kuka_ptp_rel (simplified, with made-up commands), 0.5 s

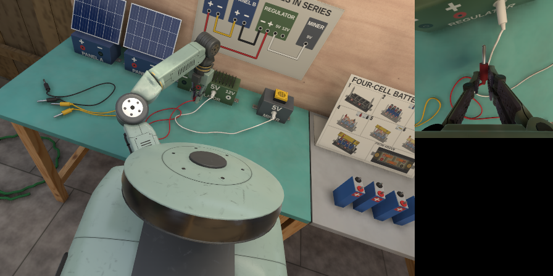R joints -46 117 78 79 64 106 -14, 754 6 1048, -1 -1 -100, -43 -90 1, 16. Torso joints 594. Base. Camera -64 53 1761, 64 -12 -76, 7 -98 21

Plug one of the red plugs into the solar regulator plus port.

PTP_REL {A1 5.08, A2 -2.05, A3 5.81, A4 -7.55, A5 2.79, A6 -2.42, A7 -7.56}
GRIP(0.0)
